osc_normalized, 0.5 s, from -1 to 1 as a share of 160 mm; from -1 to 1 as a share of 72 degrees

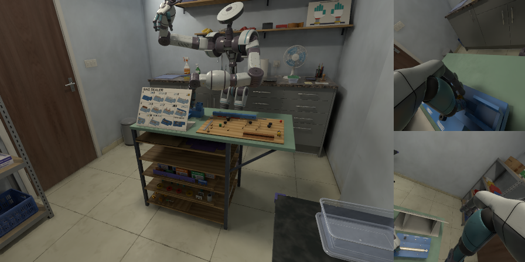R 649 -220 1495, 0 0 -100, 100 0 0, 119, tips 21 -14 152, 30 130 154, 6 130 155. L 628 -11 913, 0 1 -100, 33 94 1, 9, tips 22 -44 153, 34 -74 154, 8 -74 154. Base. Camera 1834 1043 1395, -70 -58 -41, -63 78 -4

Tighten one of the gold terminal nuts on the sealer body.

[0.000, 0.000, 0.000, 0.000, 0.000, 0.000, -1.00, 0.000, 0.000, 0.000, 0.000, 0.000, 0.000, 0.000, 0.000, 0.000, -0.005, -0.011, 0.017, 0.000, -0.003, 0.422, 0.81, 0.013, 0.085, 0.027, 0.003, -0.035, 0.008, 0.000, -0.032, 0.011, 0.000, 0.000, 0.000]
